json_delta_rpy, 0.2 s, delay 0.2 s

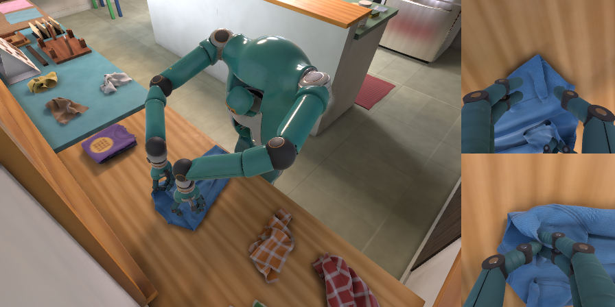R 535 -46 827, 6 1 -100, -99 -9 -6, 0, tips 0 -4 141, 12 8 145, -12 7 145. L 540 125 858, 6 0 -100, 93 -37 5, 43, tips 0 31 145, 12 -29 147, -12 -30 147. Base. Camera 789 613 1761, -46 -48 -74, -72 69 0

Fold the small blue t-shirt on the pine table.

{"left": {"position": {"x": 2.5, "y": -4.0, "z": -9.2}, "rotation": {"roll": -0.4, "pitch": -0.3, "yaw": 6.2}, "grip": 0.35}}
